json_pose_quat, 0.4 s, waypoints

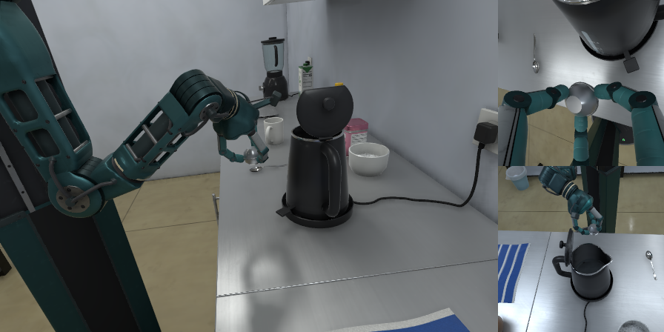R 220 348 175, -10 45 -89, 30 -84 -46, 38, tips 0 -27 151, 24 14 151, -24 14 151. Camera 632 -101 436, -62 66 -43, 76 65 -10
{"arm": {"position": [0.220, 0.348, 0.175], "rotation": [0.237, -0.958, -0.159, 0.011], "gripper": 0.038, "thumb": [0.000, -0.027, 0.151], "index": [0.024, 0.014, 0.151], "middle": [-0.024, 0.014, 0.151]}}

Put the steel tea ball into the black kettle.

{"arm": {"position": [0.251, 0.444, 0.271], "rotation": [0.152, -0.953, -0.252, -0.067], "gripper": 0.024, "thumb": [0.000, -0.016, 0.147], "index": [0.010, 0.005, 0.145], "middle": [-0.010, 0.005, 0.145]}}
